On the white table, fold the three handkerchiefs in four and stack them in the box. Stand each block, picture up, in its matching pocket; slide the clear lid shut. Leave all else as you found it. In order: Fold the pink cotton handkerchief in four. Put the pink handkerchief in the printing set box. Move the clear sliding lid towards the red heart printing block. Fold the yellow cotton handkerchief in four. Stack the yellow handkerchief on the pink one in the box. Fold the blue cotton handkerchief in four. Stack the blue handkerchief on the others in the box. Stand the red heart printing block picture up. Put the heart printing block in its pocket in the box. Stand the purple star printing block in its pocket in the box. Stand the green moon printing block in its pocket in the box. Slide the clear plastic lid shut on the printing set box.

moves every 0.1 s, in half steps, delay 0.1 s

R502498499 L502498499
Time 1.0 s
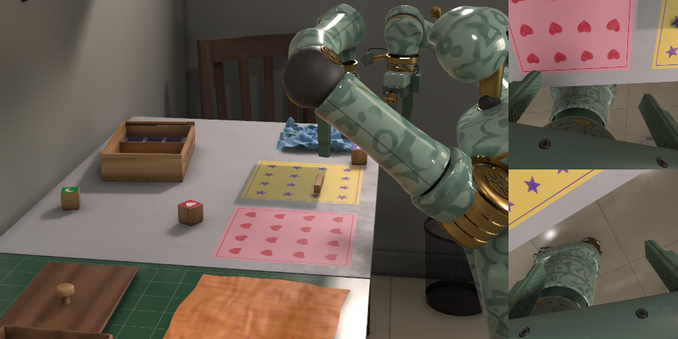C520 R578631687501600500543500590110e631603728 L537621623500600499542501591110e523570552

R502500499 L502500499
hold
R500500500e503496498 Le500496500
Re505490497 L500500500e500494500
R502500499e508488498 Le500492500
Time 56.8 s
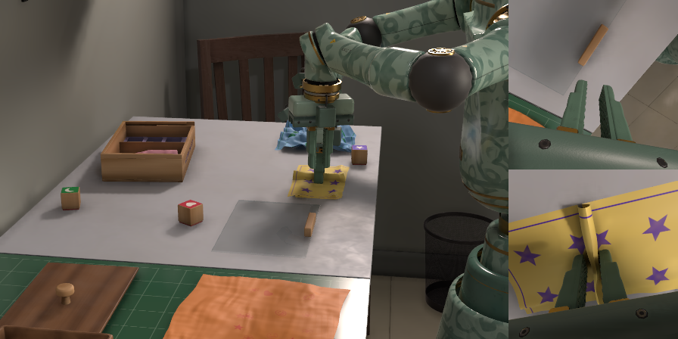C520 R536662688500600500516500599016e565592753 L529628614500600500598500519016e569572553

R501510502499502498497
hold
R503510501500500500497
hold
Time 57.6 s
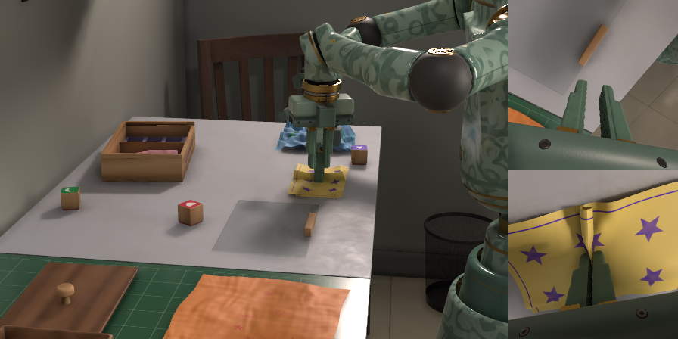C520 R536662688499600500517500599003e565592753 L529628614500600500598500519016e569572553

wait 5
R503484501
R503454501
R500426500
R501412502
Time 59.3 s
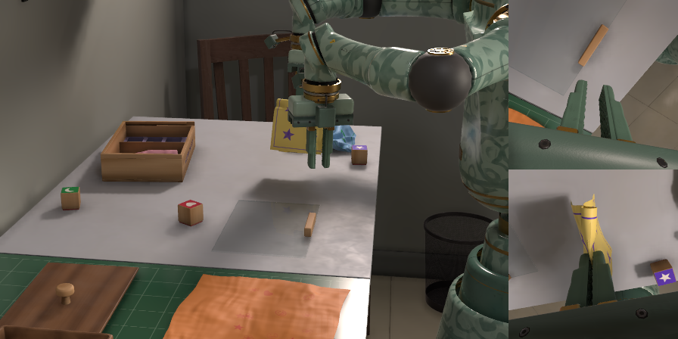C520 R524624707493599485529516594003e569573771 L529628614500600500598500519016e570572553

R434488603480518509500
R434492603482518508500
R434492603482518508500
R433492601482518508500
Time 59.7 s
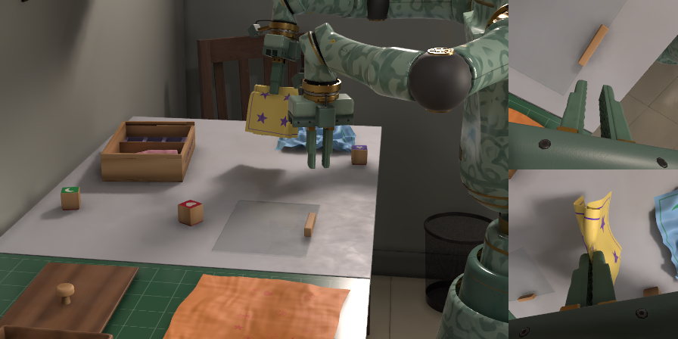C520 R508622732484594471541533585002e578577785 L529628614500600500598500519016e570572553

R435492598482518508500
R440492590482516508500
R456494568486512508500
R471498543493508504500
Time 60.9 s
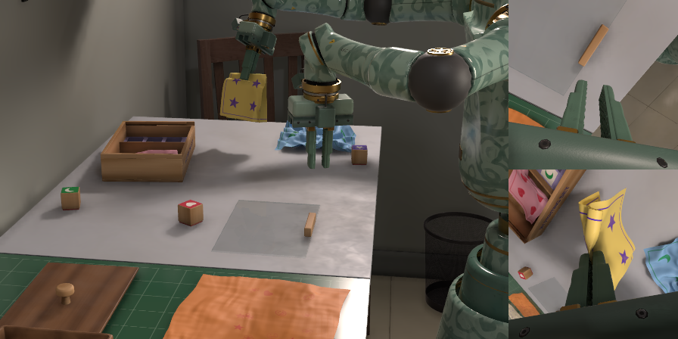C520 R494620753474588461549547573002e579579785 L529628614500600500598500519016e570572553

hold
hold
hold
B501499502
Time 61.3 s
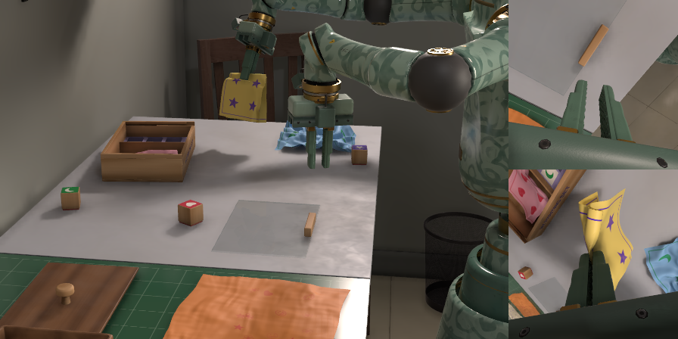C520 R494620753474588461549547573002e579579785 L529628614500600500598500519016e570572553

B503497507
B507494515
B510491522
B513488529
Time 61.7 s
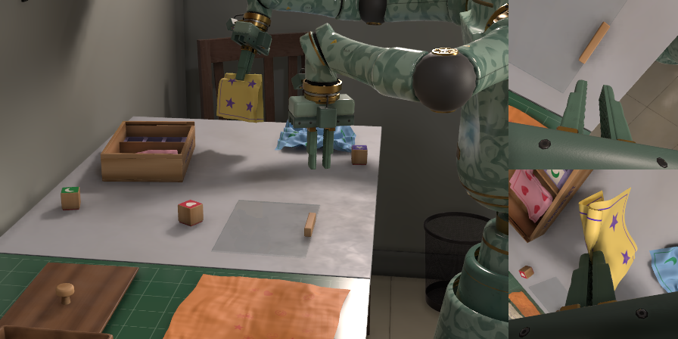C520 R490620750475588460547547574002e576579785 L529628612500600500598500522016e571572553

B516486535
R500498500 B519484541
B521483545
B523481549
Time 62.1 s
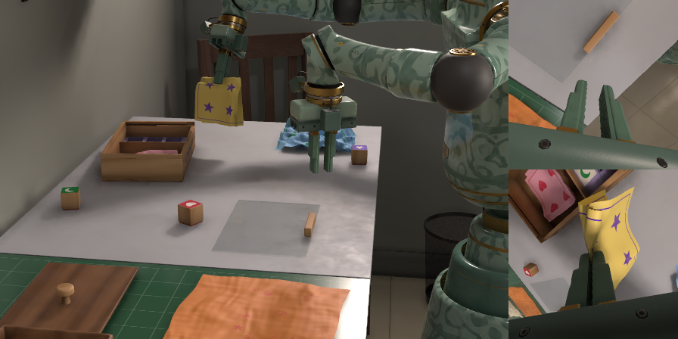C520 R474620738480588457538547580002e553579783 L530628606500600500594500534016e580572552

B524480551
B525479553
B525479554
B525480553
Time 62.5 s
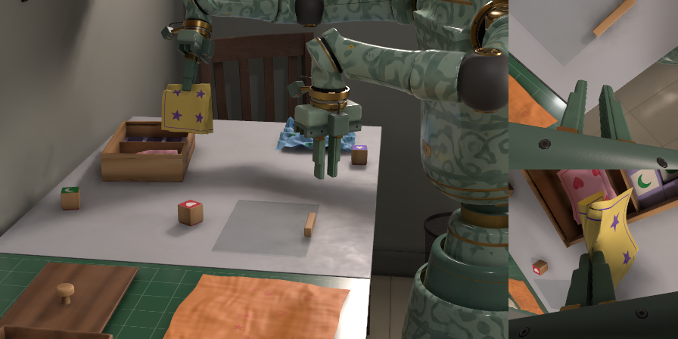C520 R458620722486588455526547584002e534579779 L532628599500600500589500546016e587572553

B524481551
B523481548
B521482545
B518484540
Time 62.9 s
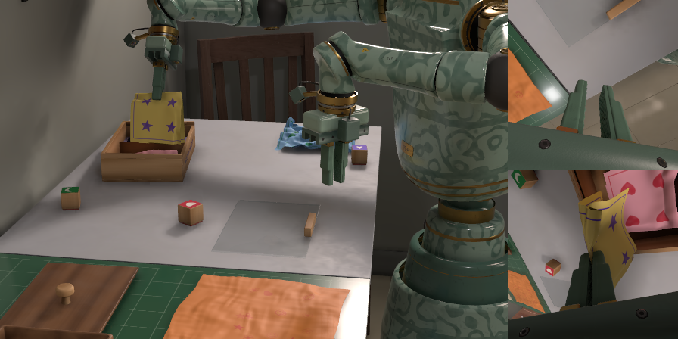C520 R444620703493588453514547587002e510579769 L535628592500600500581500559016e596572554

B516487534
B513489528
B510491521
B506494514
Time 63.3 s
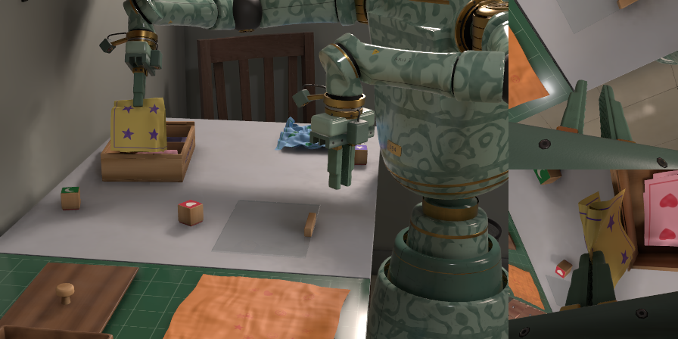C520 R436620689498588453505547588002e494579761 L537629588500600500575500566016e603572556

B503498507
hold
hold
hold
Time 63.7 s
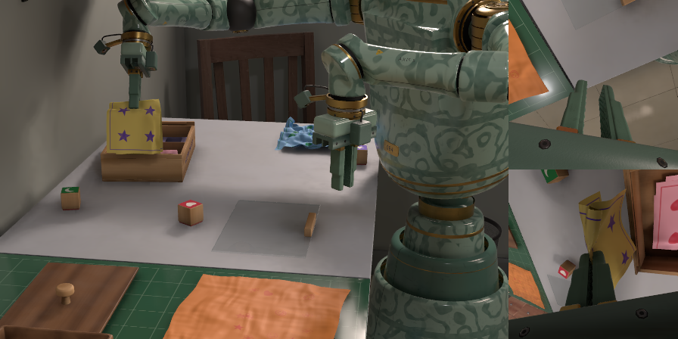C520 R435620686498588453503547588002e490579759 L538628587500600500574500568016e605572557

hold
hold
hold
hold
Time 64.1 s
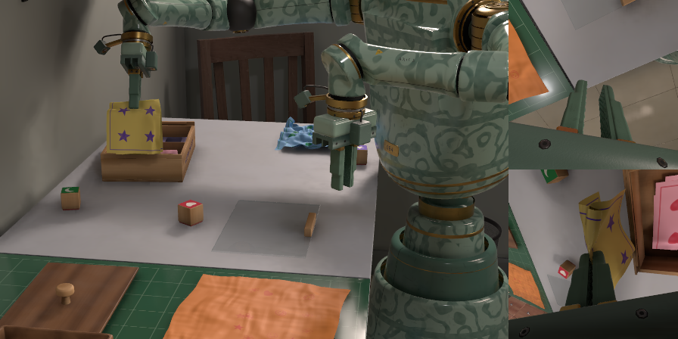C520 R435620686498588453504547588002e490579759 L538628587500600500574500568016e604572557

R502502503
R503516517496500500500
R503532535494500501500
R505544554491498500500
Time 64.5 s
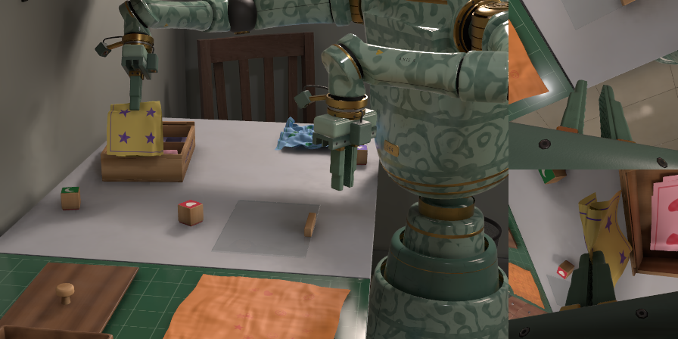C520 R435624690498587451504549587002e492582763 L538628587500600500574500568016e604572557

R505550566488498500500
R504552573487500501500
R504550573489500501500
R503550567494500501500
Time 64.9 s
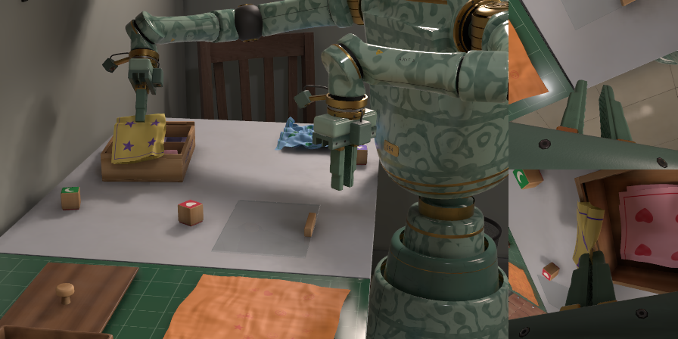C520 R436633703498583445503556583002e496587773 L538628587500600500574500568016e605572557

R503552558
R501556552
R502556545
R502552533
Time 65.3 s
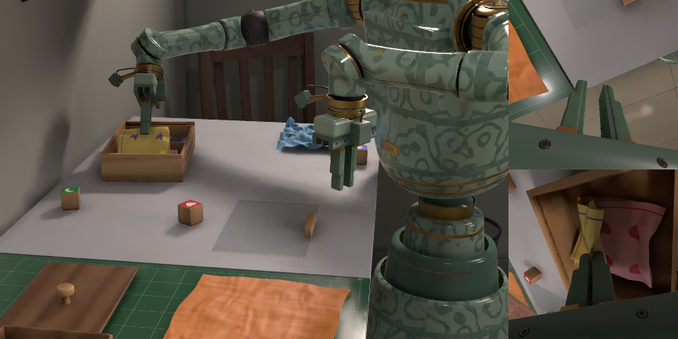C520 R436646716498582443503557582002e501593781 L538628587500600500574500568016e605572557

R500544521
R501538511500500500500
R500530504
R501518502
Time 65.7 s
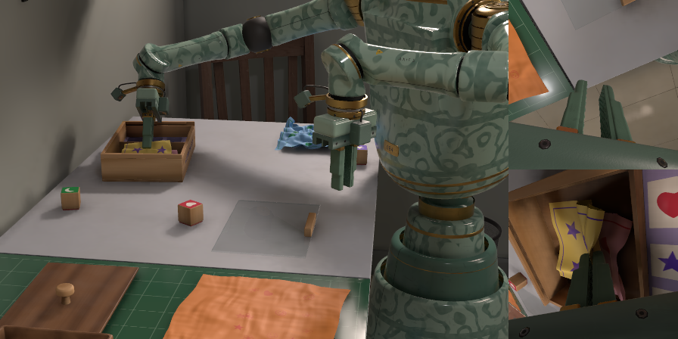C520 R437654719498582443503557582002e502596780 L538628587500600500574500568016e605572557

R501506502
hold
hold
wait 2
R500492500500500500514 L494500526500490500540
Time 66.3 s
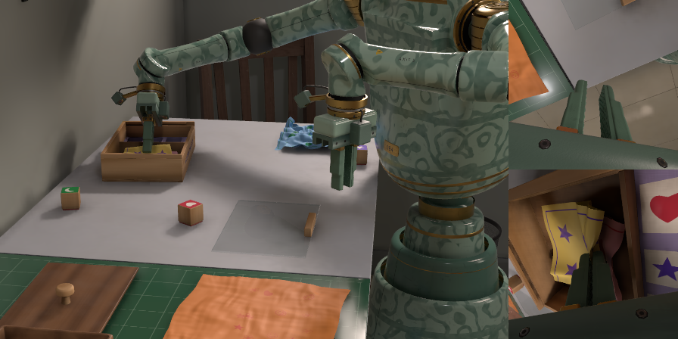C520 R437656719498582443503557582002e502597780 L538628587500600500574500568016e604572557

R501486502 L487502555500480500540
R501476511507500501500 L477502586502470499540
R501462518518500499500 L471502605502462499540
R503436517533500498500 L470504615502458499539
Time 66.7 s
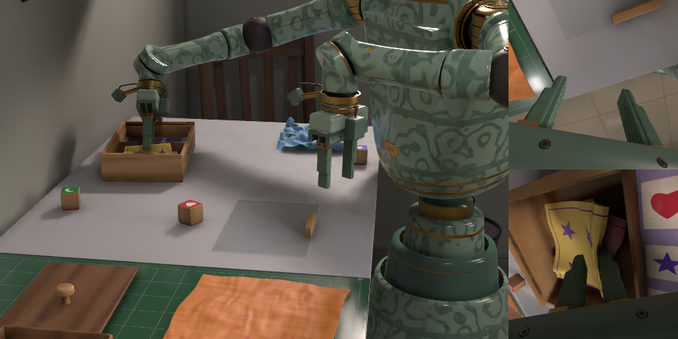C520 R437652720498584446503554584016e502594782 L534629600500600500561500579082e591571560

R504420511543496499500 L470504619502458499500
R510424494544476505500 L470504619502456499500
R518440474537450509500 L469504620502456499500
R524464457527428512500 L469504620503456501500
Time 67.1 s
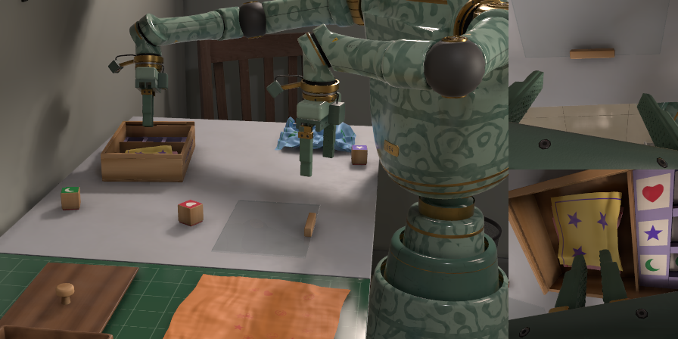C520 R438637721500596472491528596016e496584776 L527630625500600499533501594106e569568570

R528484448518414513500 L469504620503456501500
R531496444513408511500 L467502621502456499500
R530496442510406510500e484498451 L466504620502458499500
R528496443510406510500 L467504614503460501500
